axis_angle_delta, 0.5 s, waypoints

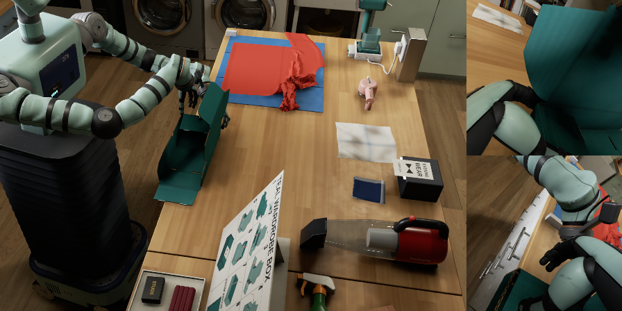R 444 166 1004, -3 -21 -98, 11 97 -21, 51, tips 13 8 105, 18 71 105, 4 71 105. L 533 178 961, 7 -93 -36, -95 -17 26, 69, tips 12 2 104, 18 -79 106, 3 -79 105. Base. Camera 1010 -1021 1966, -23 70 -67, 94 33 2

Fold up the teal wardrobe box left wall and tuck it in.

right position: 0.8 -0.3 -3.2; rotation: -0.36 0.00 0.93 14.6; gripper: 3.6; thumb: 0.0 1.2 -0.1; index: 0.0 -0.9 0.0; middle: 0.0 -0.5 0.0
left position: 0.1 0.0 -0.2; rotation: 0.53 -0.84 -0.13 0.2; gripper: 6.5; thumb: -0.4 -0.4 0.0; index: -0.1 0.0 0.0; middle: 0.0 0.0 0.0
base: 0.0 0.0 0.0
